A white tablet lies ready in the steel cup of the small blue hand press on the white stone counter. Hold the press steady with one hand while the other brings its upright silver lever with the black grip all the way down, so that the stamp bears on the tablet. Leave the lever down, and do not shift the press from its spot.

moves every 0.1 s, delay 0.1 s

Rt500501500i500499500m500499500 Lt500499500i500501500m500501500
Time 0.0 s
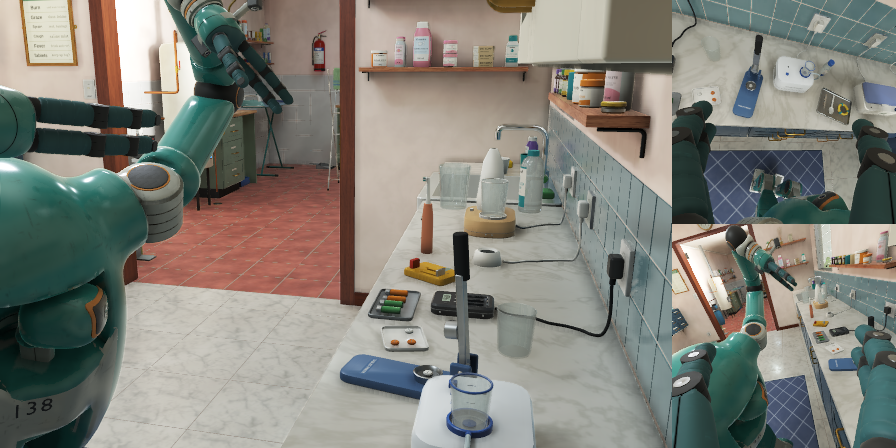C514 R439512391523507597596516476126t500425646i512574647m488574647e406579329 L471509487558573463473475407126t500575645i512426647m488426647e441514565

R502503503500501500500t500509500i500491500m500491500 L503501500t500491500i500509500m500509500
R504508508499503500500t500512500i500488500m500488500 L507503501500501500500t500488500i500512500m500512500
R508515516497505500500t500511500i500489500m500489500 L513507502499502501500t500489500i500511500m500511500
R512521524496507500500t500508499i500490499m500490499 L518510502499503501500t500491500i500511500m500511500e521515501
R519525529496510500500t500507500i500489500m500489500 L523512502500504502500t500493500i500511500m500511500e508514505
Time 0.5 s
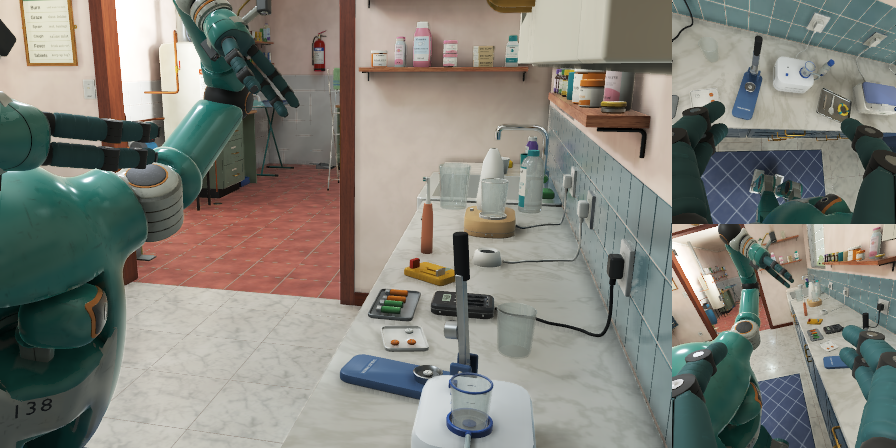C514 R441515395527509596595516472109t500436646i512562647m488562647e405581330 L474511487557573462471474408110t500564646i512437647m488437647e445517566

R525527530496512500500t500506500i500489500m500489500 L526514503500505502500t500494500i500511500m500511500e496512507
R531526529495512500500t500506500i500488500m500488500 L528514503499505501500t500494500i500511500m500511500
R537524528495511500500t500507500i500489500m500489500 L529515503499504501500t500494500i500511500m500511500
R540522528495511500500t500508500i500489500m500489500 L529515503499504502500t500493500i500511500m500511500
R539522528495511500500t500508500i500488500m500488500 L529515502499505502500t500492500i500511500m500511500
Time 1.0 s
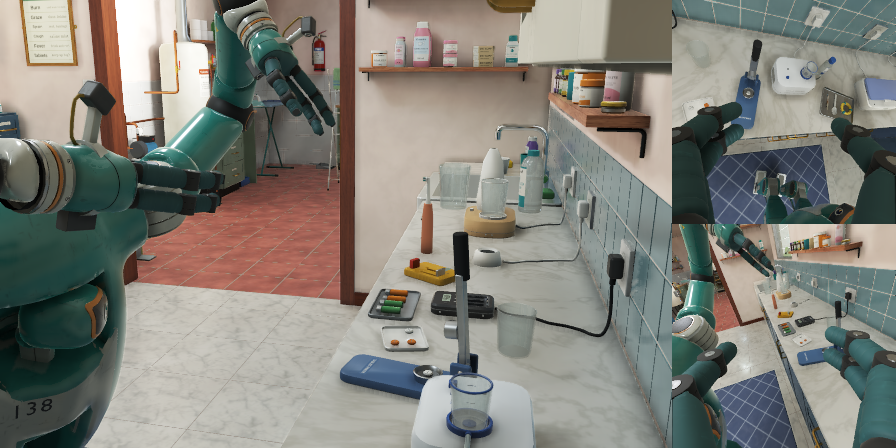C514 R459531412547518586586512451080t500447646i512545647m488545647e406584332 L490519489550574456464472411081t500553646i512455647m488455647e445523569

R537523531495511500500t500508500i500488500m500488500 L529514501499505501500t500491500i500512500m500512500
R534524534495510500500t500509500i500489500m500489500e522500519 L529514501499504501500t500491500i500511500m500511500
R530526536495510500500t500509500i500495500m500495500e523504523 L529515501498504501500t500491500i500505500m500505500
R527529538496510500500t500510500i500496500m500496500e523506526 L529515501498505501500t500491500i500505500m500505500
R523531539496510500500t500511500e522509529 L529515500499505502500t500489500
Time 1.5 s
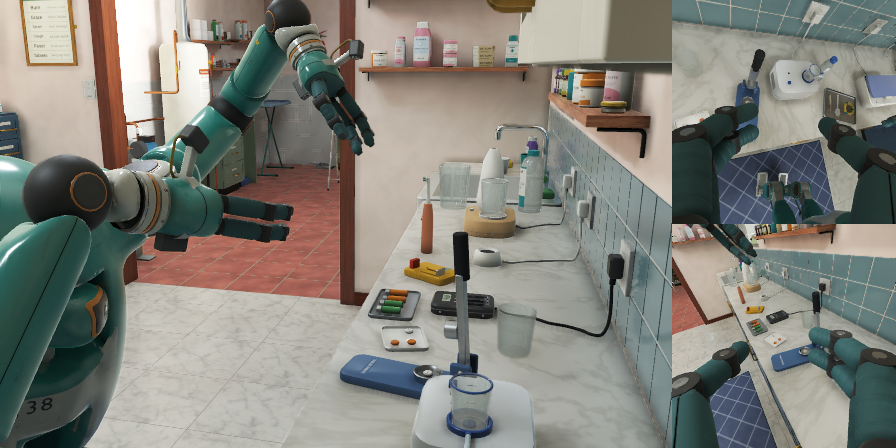C514 R478544430562525574575507434054t500460646i512531647m488531647e417584341 L506527489544574449457468416055t500541646i512468647m488468647e445525570

R518532541495510500500t500507499i500492499m500492499e521511533 L529515499499504502500t500496499i500506499m500506499
R513535541495510500500t500503500i500499500m500499500e519514536 L529514499498504501500t500487497i500512497m500512497
R507537540495510500500t500506499i500496499m500496499 L528514499498505501500t500496499i500502499m500502499
R501538537495511500500t500502500i500503500m500503500 L528515498499505501500t500498500i500497500m500497500
R497539535495512500500 L529514497499504501500
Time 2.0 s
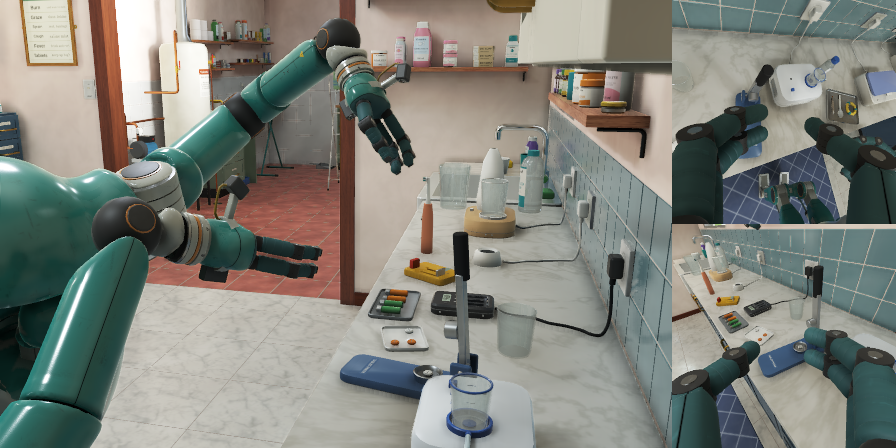C514 R485562450573530561563502423041t500468645i512527647m488527647e427591359 L520534489537574444451465421034t500528644i512477645m488477645e452525567

R495532527496510500500e506509528 L523511497499503501500i500496501m500496501
R497519516497507500500e509488507 L514507498499502500500
R497512512498504500500e520454488 L508504498499501500500
R498511509498503500500e527419479 L507504499500501500500
R499512507498503500500e525401489 L507504499500501500500
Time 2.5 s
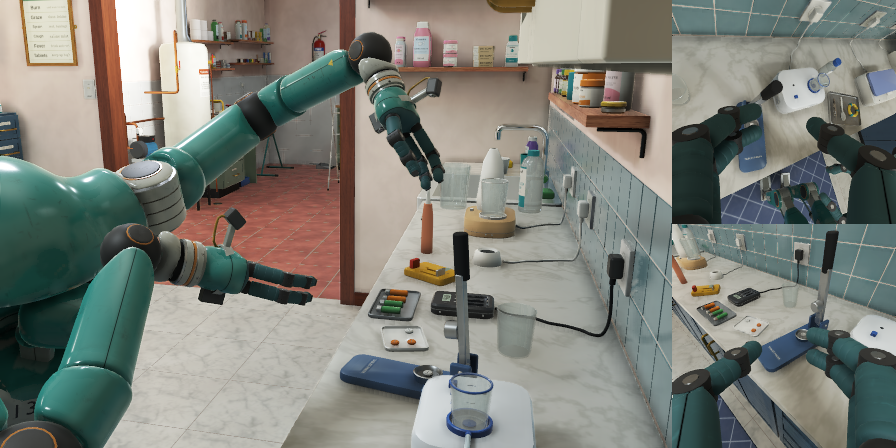C514 R483577464582534546550496414042t500470645i512529646m488529646e434586368 L531540487532574441447462424042t500530645i512471646m488471646e458526564

R500511505499504501500e517399505 L507503499500501500500
R500512504499504501500e510418519 L507504499499501501500
R501513506498505501500e507445528 L509504499499501501500
R508522517496508501500e511481543 L517509496499503501500
R517531528495511501500e512509556 L525512493499504501500
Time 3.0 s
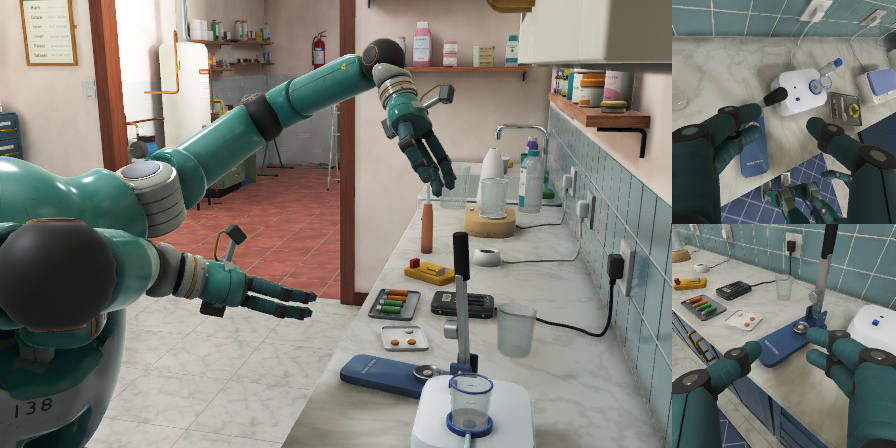C514 R484584467586535537542493410042t500470645i512529646m488529646e442542372 L536542487530574439445461426042t500530645i512471646m488471646e462526563

R522535533495512501500 L528514491499505501500
R524533532495512500500e503516561 L527512490498505501500
R523532528495510500500e499506558 L524513488498504501500
R523526523495509500500e494498553 L521510489498503500500
R518519516497507500500e494504536 L515507491499502500500
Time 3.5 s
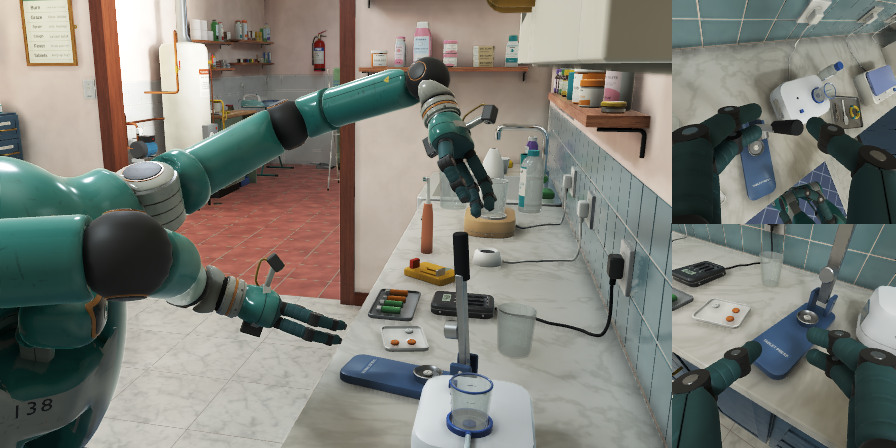C514 R497603483591538515522484404042t500470645i512529646m488529646e445548404 L550549481522572435439458433042t500530645i512471646m488471646e474529555

R512511510498504500500e495506522 L509503493500502500500
R506507504499502501500e498506509 L504502495500501500500
R502501501
hold
hold
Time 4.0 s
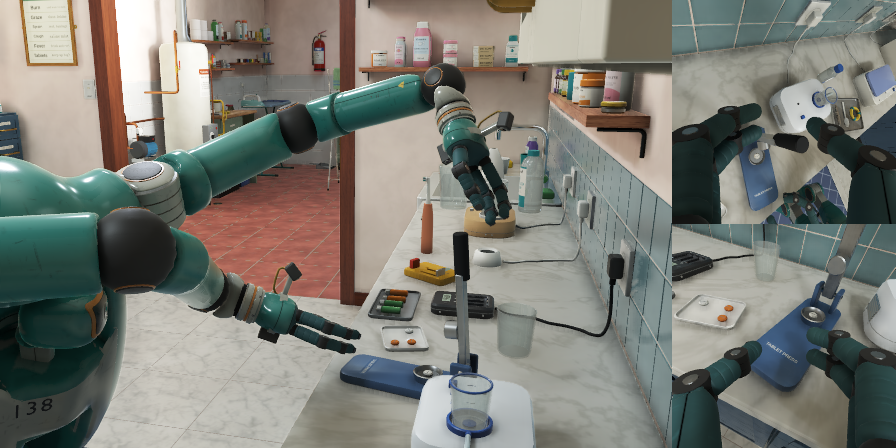C514 R501607486592539508517481403042t500470645i512529646m488529646e443550416 L554551478521572434438457434042t500530645i512471646m488471646e479530551

R500500500
hold
R502501500t500502500i500498500m500498500 L500500499500500501500t500496500i500505500m500505500
R507503500t500510498i500492499m500492499 L501500496
R511505500t500504500i500497500m500497500 L503501492501500502500t500496500i500505500m500505500
R513508499t500512497i500491498m500491498 L504502488502500503500t500496500i500505500m500505500
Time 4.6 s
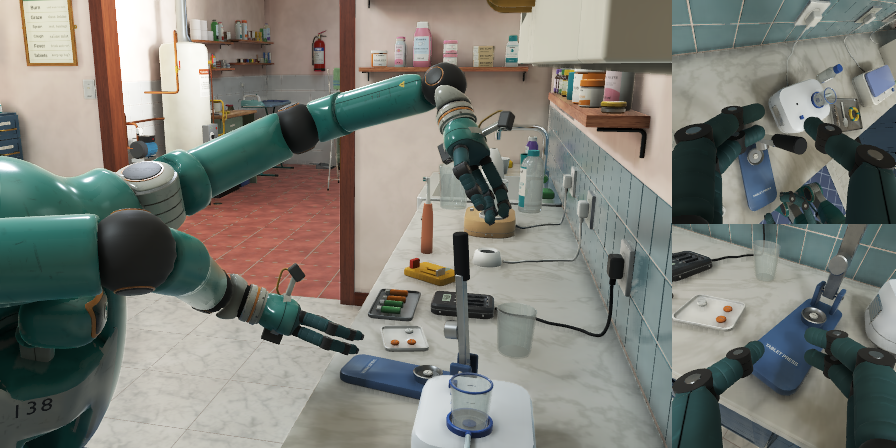C514 R503608486592539508517481403037t500473645i512527646m488527646e443550416 L554550478520572433438456434036t500528645i512474646m488474646e480530551

R513511499500501500500t500497501i500501501m500501501 L503503486502500503500t500496500i500505500m500505500
R512513500 L501504486501500503500t500496500i500505500m500505500
R508513500i500504501m500504501 L500505487501500503500t500496500i500505500m500505500
R504512500 L498507487502500504500t500496500i500505500m500505500
R501511500 L496509488502500504500t500496500i500505500m500505500
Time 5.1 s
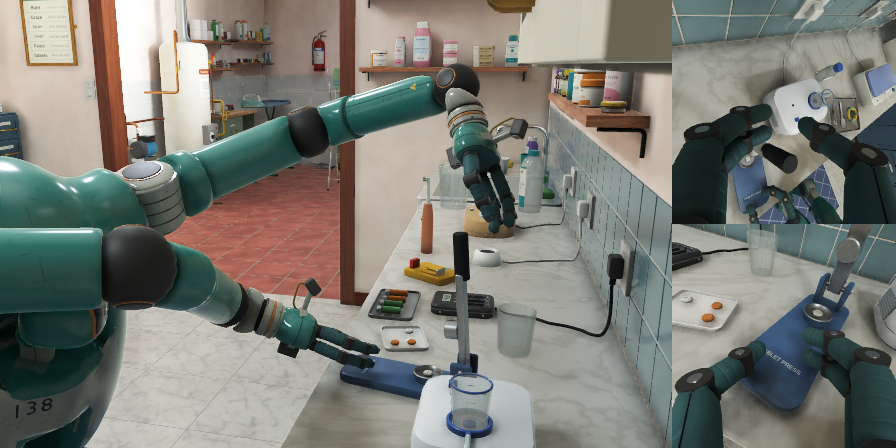C514 R509614486592539507516481403034t500474645i512525647m488525647e443555418 L555553470515575436441455433023t500521645i512482646m488482646e485531545

R500511500 L494510491502500503500t500496500i500505500m500505500
R500510500 L494509494501500503500t500496500i500505500m500505500
R500511500 L495507496501500502500t500496500i500505500m500505500
R500512499t500498501 L498505497t500496500i500505500m500505500
R500512499t500497501 L500503499500501501500t500496500i500505500m500505500
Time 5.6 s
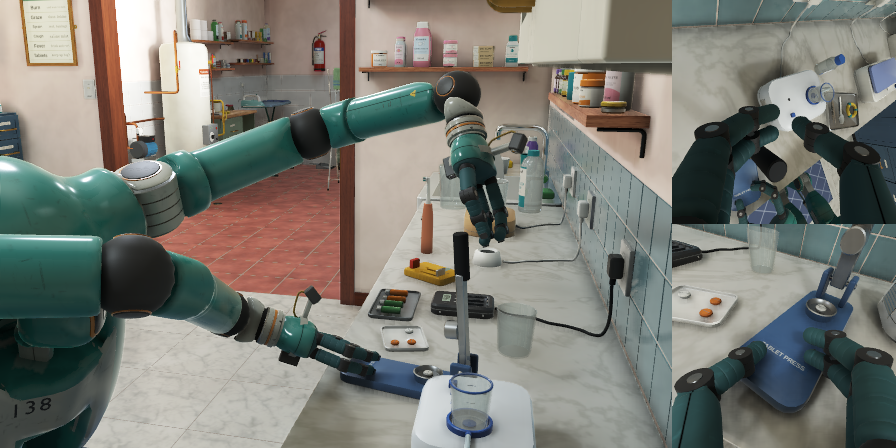C514 R509617486593537508515482403034t500475645i512526647m488527646e442558419 L552557466511578438444454432010t500515645i512489647m488489647e487532543

Lt500496500i500505500m500505500
Rt500496501 L502500501500500500500t500496500i500505500m500505500
L502500500t500496500i500504500m500504500
Rt500495502 Lt500496501
R500514499 L499503501t500496501
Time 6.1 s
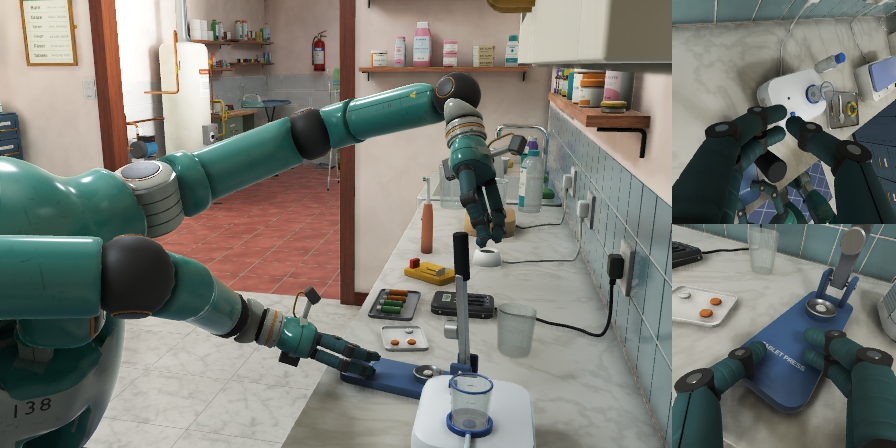C514 R509617486593537508515482403034t500475645i512526647m488527646e442559419 L551557466511578438444453432000t500510645i512495647m488495647e487532543

R500519499m500499501 L494509504t500499500
R500521499t500494502 L491513506t500493496i500506497m500506497
R500521499m500498501 L491514506t500486492i500512494m500512494
Rt500493502 L490514506t500475485i500520489m500520489
Rt500492502 L486515508t500481489i500515492m500515492
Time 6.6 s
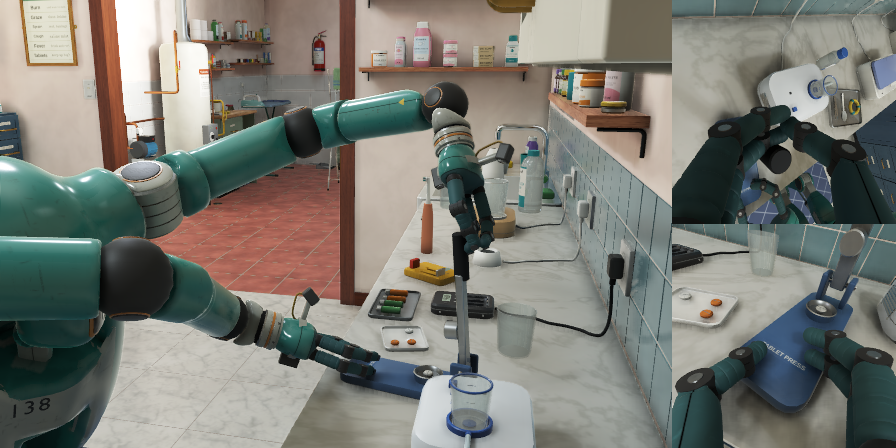C514 R509617486593535508515482403034t500475645i512526647m488527646e442559419 L548561467512577437443454432000t500505644i512498645m488499645e483532547

Rm500497501 L482516510t500488494i500509496m500508497
Rt500492502 L478518510t500496498i500503499m500501500
Rt500491502 L476519511t500502501i500498501m500496502
R503502501500500500500 L507501499500500501500t500502500
Rm500497501
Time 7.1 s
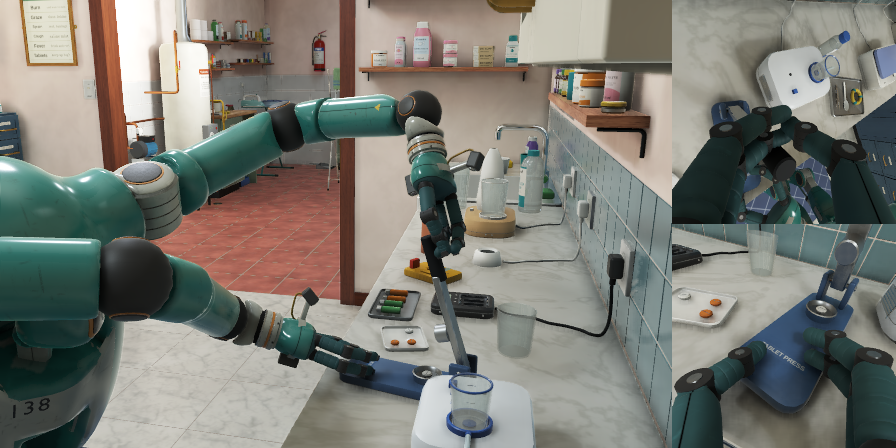C514 R509617486593535507514482403034t500475645i512526647m488527646e442559419 L539564472512577438443454432000t500506644i512499646m488501644e475530555

Rt500492502 Lm500498500
Rm500499500 L499498501
Rt500496501
R499504501499500502500m500501500
R499509499499501503500t500499500m500502499 L500502500500502500500
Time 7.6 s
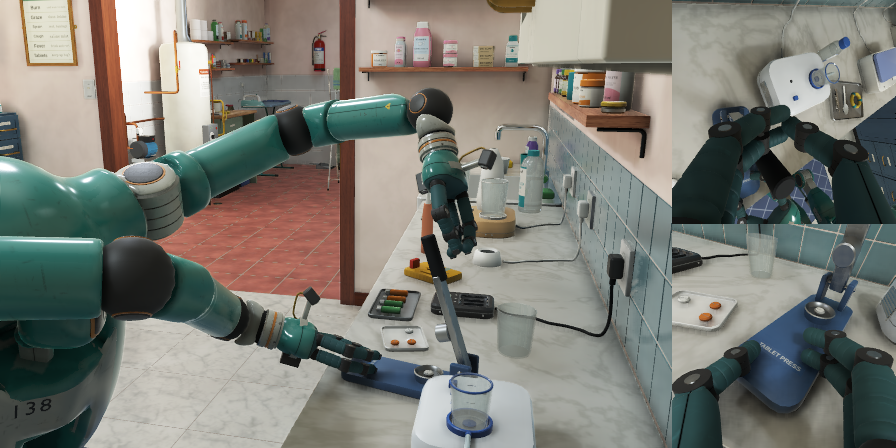C514 R510616486594534507514482403039t500469647i512526647m488524647e442559419 L543563470512577438443454432000t500506644i512498646m488497645e478531552

R497514498498501504500t500499500 L497502501500503501500
R497518497497502505500t500500501 L494501502500502501500
R497520497497502506500t500500501m500501500 L493502504m500501500
R497521497t500499500 L492506505
Rt500499500 L492511505t500499500
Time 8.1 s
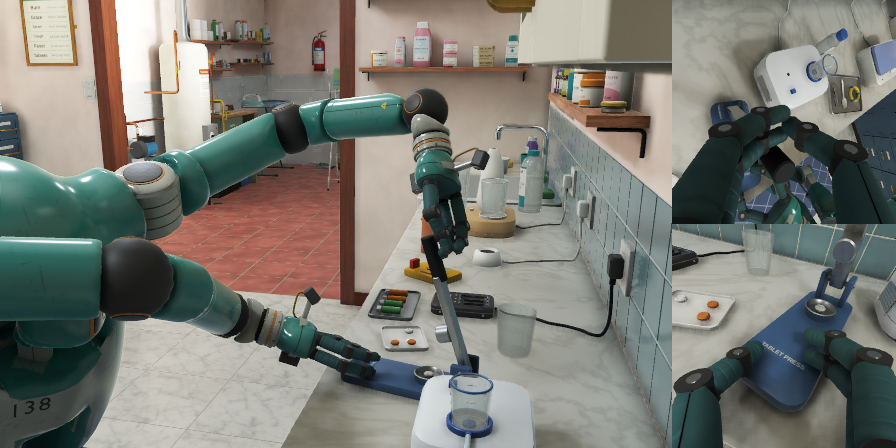C514 R509617486593536505512483402037t500472646i512526647m488527647e442560420 L539563471510577437441454434000t500506644i512498646m488497645e477530553

L491515505i500501500
R503501500500500500500 L504500500500500501500
hold
L506498499
Rt500501500
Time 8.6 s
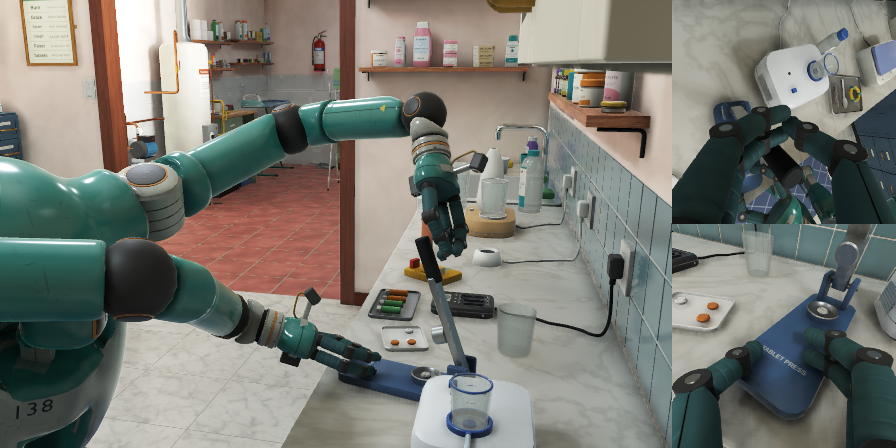C514 R510617486593535506512484402038t500471646i512526647m488527646e442560419 L539564471510577437441453434000t500507644i512498646m488498645e476530554

R498502500
R499503500499500501500t500502500 L500502499501500500500
R500507500499500502500 L500503496502501501500
R500510500498500503500 L498502495
R499513499498501504500m500498500 L499503498
